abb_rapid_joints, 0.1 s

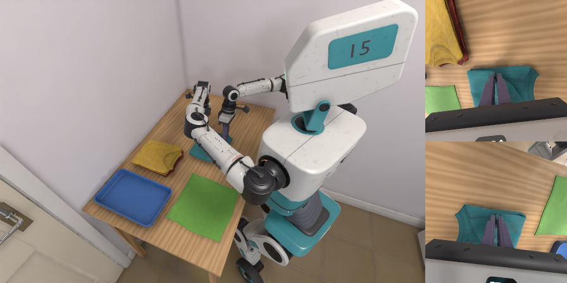R joints 84 18 -86 91 95 -82 45, 428 18 850, -11 22 -97, -45 86 24, 7. L joints 93 2 -102 50 97 -96 -106, 551 83 848, -11 21 -97, 45 -86 -24, 7. Torso joints 294. Base. Camera -118 544 1662, 52 -43 -74, -64 -77 -1
T_ROB_R: MoveAbsJ [84.5,18.1,-86.1,91.3,94.6,-82.2,44.6], vmax, fine, tool0;
T_ROB_R: g_MoveTo 7.1;
T_ROB_L: MoveAbsJ [93.5,1.9,-102.5,49.6,97.0,-96.2,-105.5], vmax, fine, tool0;
T_ROB_L: g_MoveTo 7.3;
Set_torso [293.9];
Set_base [0.0,0.0,0.0];

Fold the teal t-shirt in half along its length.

T_ROB_R: MoveAbsJ [83.3,19.2,-86.3,90.8,94.3,-81.6,42.9], vmax, fine, tool0;
T_ROB_R: g_MoveTo 6.7;
T_ROB_L: MoveAbsJ [92.2,-1.2,-103.1,45.1,96.1,-96.2,-107.3], vmax, fine, tool0;
T_ROB_L: g_MoveTo 7.2;
Set_base [0.1,0.0,0.0];
